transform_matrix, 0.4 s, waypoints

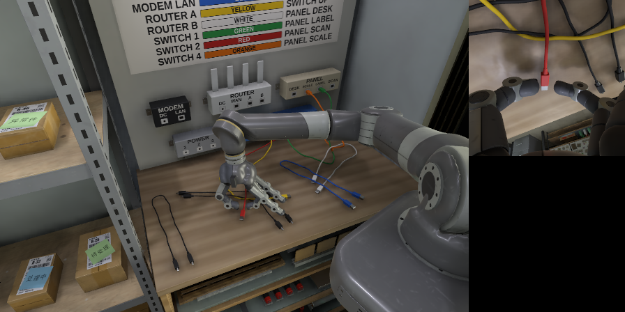R 538 71 29, -19 1 -98, -70 -70 12, 20, tips 0 -23 158, 30 125 157, 0 20 160, -30 123 158. Base. Camera 2 438 711, 68 -44 -59, -56 -82 -4
matrix: 0.691 -0.699 -0.186 0.538 -0.710 -0.704 0.011 0.071 -0.138 0.124 -0.983 0.029; gripper: 0.020; thumb: 0.000 -0.023 0.158; index: 0.030 0.125 0.157; middle: 0.000 0.020 0.160; ring: -0.030 0.123 0.158
base: 0.000 0.000 0.000

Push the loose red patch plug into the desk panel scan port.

matrix: 0.685 -0.705 -0.183 0.539 -0.715 -0.699 0.021 0.070 -0.143 0.117 -0.983 0.004; thumb: 0.000 -0.024 0.158; middle: 0.000 0.020 0.159; ring: -0.030 0.125 0.157
